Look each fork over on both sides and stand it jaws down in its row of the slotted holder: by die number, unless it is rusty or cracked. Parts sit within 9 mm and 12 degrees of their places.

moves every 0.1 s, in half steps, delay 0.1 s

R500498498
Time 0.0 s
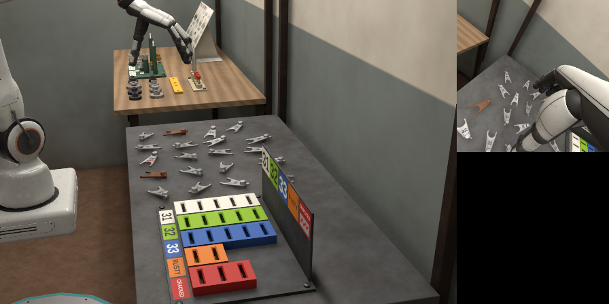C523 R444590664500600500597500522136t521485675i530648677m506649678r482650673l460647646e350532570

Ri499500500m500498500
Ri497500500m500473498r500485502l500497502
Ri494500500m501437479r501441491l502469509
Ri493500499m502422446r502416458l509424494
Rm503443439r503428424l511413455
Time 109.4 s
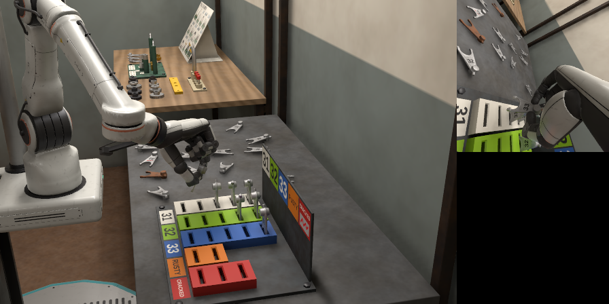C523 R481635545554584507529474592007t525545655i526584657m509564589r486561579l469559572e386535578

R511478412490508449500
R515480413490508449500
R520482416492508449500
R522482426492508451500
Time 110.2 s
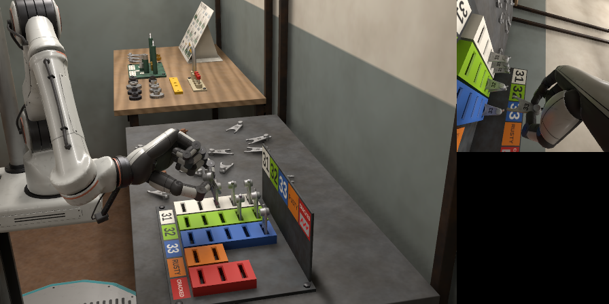C523 R488623512594532492519468593007t525545655i526584657m509564589r486561579l469559572e390543557

R500498502498500500500
hold
R500500502
R509504504498498502500
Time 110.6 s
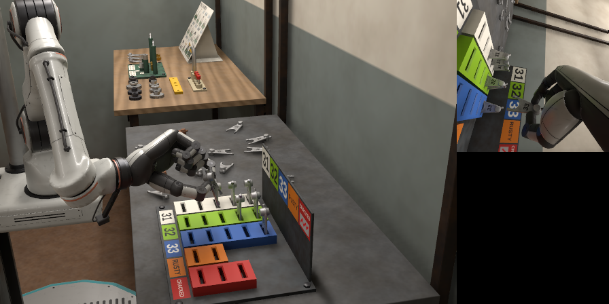C523 R489623511595531491519469593007t525545655i526584657m509564589r486561579l469559572e390543557

R522512506495492505500
R536516507488482511500
R546520507481474518500
R555522507480470522500
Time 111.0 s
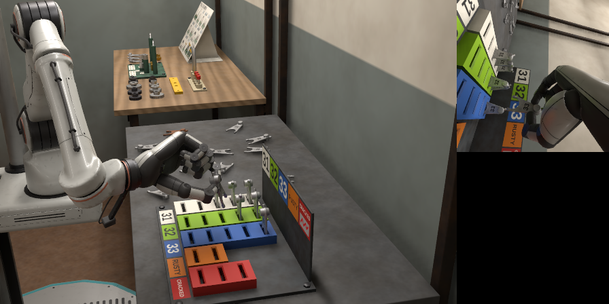C523 R493626512594535496514473595007t525545655i526584657m509564589r486561579l469559572e393545555

R555526507478470523500
R548534507478470521500
R540540506481472518500
R524538505488484513500
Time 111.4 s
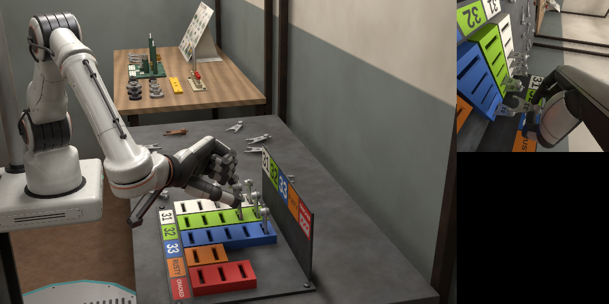C523 R504633514586550511493490599007t525545655i526584657m509564589r486561579l469559572e403552550

R509530504495494505500
R498514502498500500500
hold
hold
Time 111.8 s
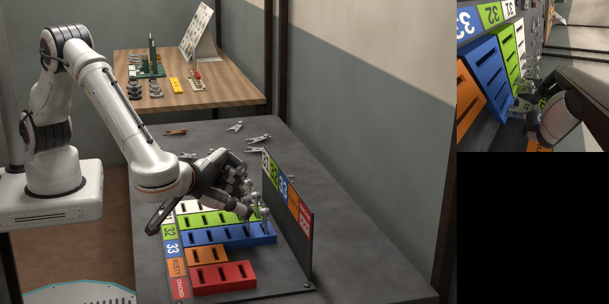C523 R507641515582556515485495599007t525545655i526584657m509564589r486561579l469559572e408557548

hold
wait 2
R499498504
R499496504
hold
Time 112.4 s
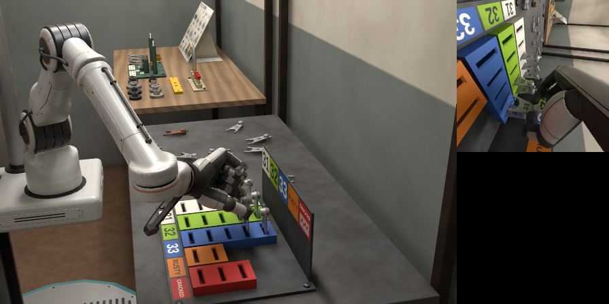C523 R507641515582556515486495599007t525545655i526584657m509564589r486561579l469559572e408556548

hold
hold
R498500500t502513495i501489495
R498504498504500501500
R500508498505500503500
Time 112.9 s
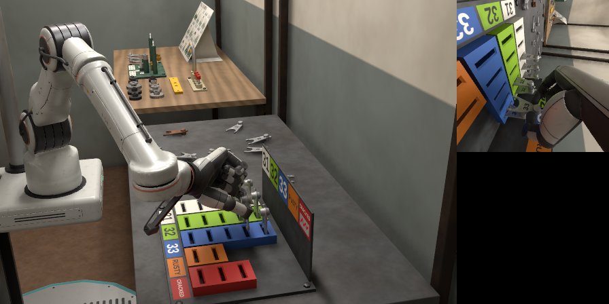C523 R507641515582556515486495599007t525545655i526584657m509564589r486561579l469559572e408556548

R500510498
R498510502
R498508502
R498508502
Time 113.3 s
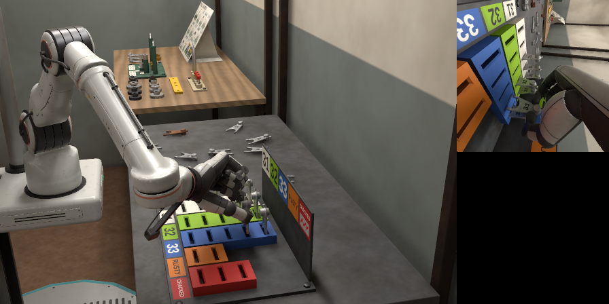C523 R507643515581557516486492599007t525545655i525584657m509564589r486561579l469559572e409558546

R498508502
R498510502
R498510500
R498510500
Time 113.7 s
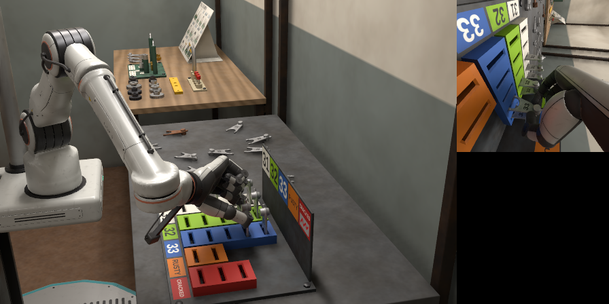C523 R507645515581556516486492599007t525545655i525584657m509564589r486561579l469559572e409559546

R498508500
R498508502
R498508502
R498508502
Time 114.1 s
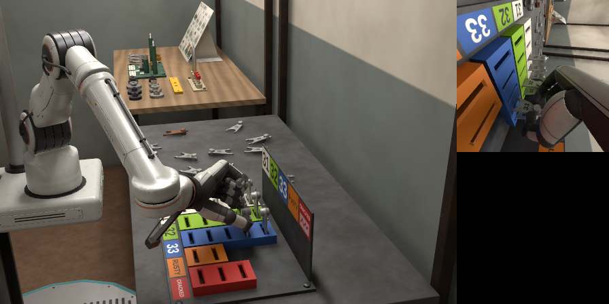C523 R507648515581556516486492599007t525545655i525584657m509564589r486561579l469559572e410560545

hold
R498500500
R498500500
hold
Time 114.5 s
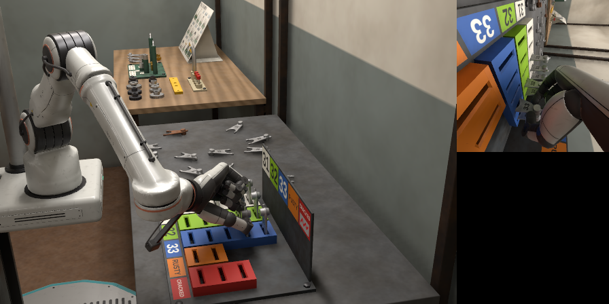C523 R507649515581556516486492599007t525545655i525584657m509564589r486561579l469559572e410560545

hold
R500500502t501507497i501494497
Rt500501500i500499500
Rt500499500i500501500
Rt500498500i500501500
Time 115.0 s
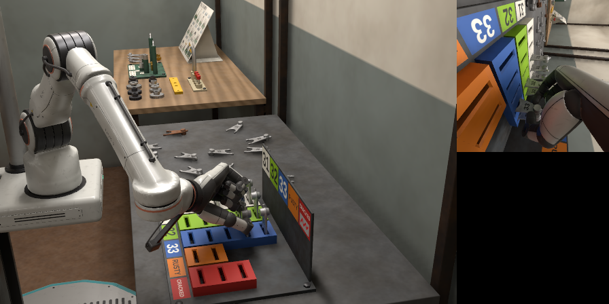C523 R507649515581557516486492599008t524545655i525585658m509564589r486561579l469559572e410560545

Rt501498500i500501500
R498498502t501497500i500502500
Rt500492500i499510499m500499505r500498503l500499502
R496494501t498487502i498515499m500498510r500497509l501497508
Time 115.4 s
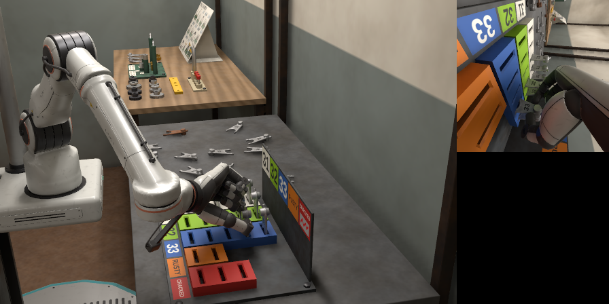C523 R507650515581557516486492599012t525542655i525588658m509564589r486561579l469559572e410560545

R487484498i498513500m500497511r500499507l501498505
R476472501502500500500t499495500m500499510r500499504l502497505
R464460515507508507500m500501507r500500503l501498504
R460454535515518515500t500501499
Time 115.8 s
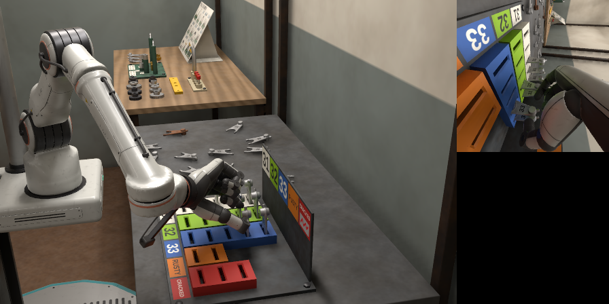C523 R504646515581557516487491599029t523530656i523602657m509561602r486558587l470556579e408558546

R466458556523526524500r500500503
R475472570526530529500m500500501r500500503l500500502
R479480580529532533500r500500503
R480480582529534533500r500500503l500501502
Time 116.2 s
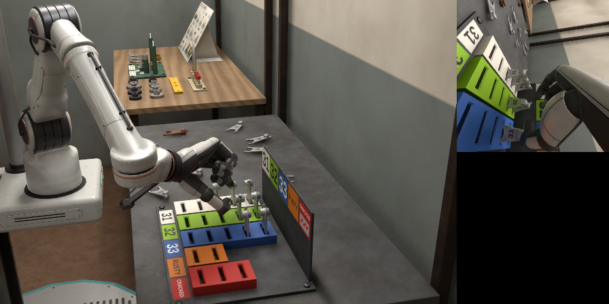C523 R497639527571569510511474596029t523531655i523602657m509562605r486558591l470555583e400547557

R480482582527534533500r500499502
R480484584527534531500
R483486587526536529500
R487490586526536529500
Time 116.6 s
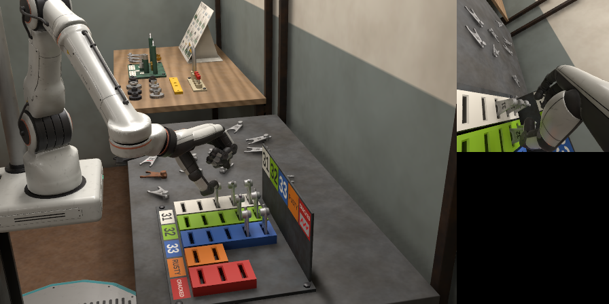C523 R492636545555583509544463582029t523531655i523602657m509562605r486557594l469555584e391537573

R489494588526538527500
R493500589524540526500
R495508589523540524500
R499514586525540522500
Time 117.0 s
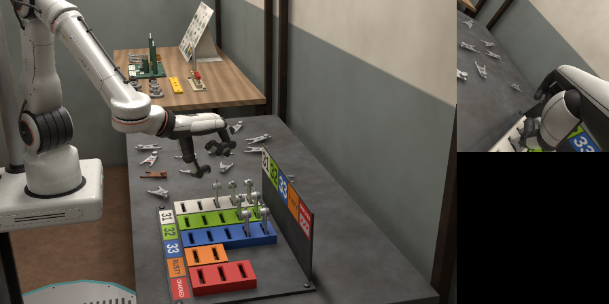C523 R489636564538592511574463556029t523531655i523602657m509562605r486557594l469555584e380532589

R502522583525540522500
R502528583525540524500
R504534581525540524500
R504538579525538524500
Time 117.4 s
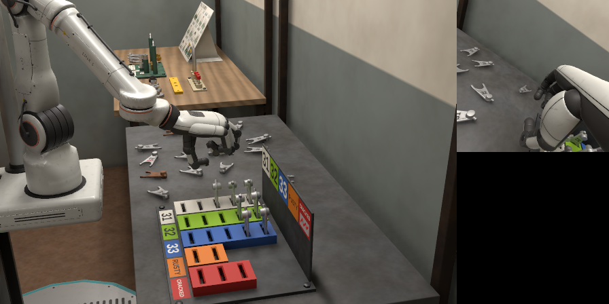C523 R489642583525595519593471523029t523531655i523602657m509562605r486557594l469555584e371531598

R505540576525538524500
R507542576527538525500
R508542572527538523500
R509540566524534520500
